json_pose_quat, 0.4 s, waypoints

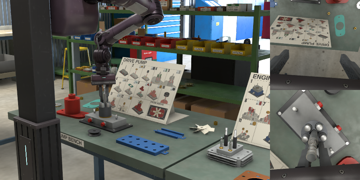R 273 21 114, -7 -10 -99, -81 59 0, 14. L 504 92 550, 0 0 -100, 0 100 0, 110. Base. Camera -908 -1270 574, 71 66 -23, 68 -74 -1
{"right": {"position": [0.273, 0.021, 0.114], "rotation": [0.055, 0.453, -0.889, 0.029], "gripper": 0.014}, "left": {"position": [0.504, 0.092, 0.550], "rotation": [0.001, 0.000, -1.000, 0.000], "gripper": 0.110}, "base": [0.000, 0.000, 0.000]}

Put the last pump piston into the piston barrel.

{"right": {"position": [0.273, 0.021, 0.106], "gripper": 0.010}}
